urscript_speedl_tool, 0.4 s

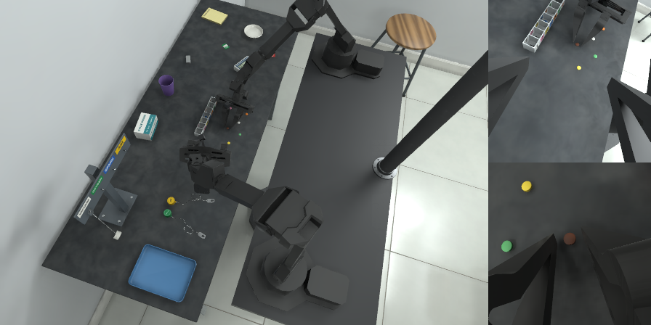R -2 1061 706, -25 74 -63, -93 0 37, 22. L -57 890 518, 10 62 78, 99 -2 -11, 66. Camera 1073, 5 89 45, 100 -6 0

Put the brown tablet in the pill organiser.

speedl(in_tool([-0.001, 0.001, 0.004, 0.00, 0.01, 0.00]), a=5) # right
rq_move(181) # right
speedl(in_tool([0.000, 0.000, 0.000, 0.00, 0.00, 0.00]), a=5) # left
rq_move(0) # left
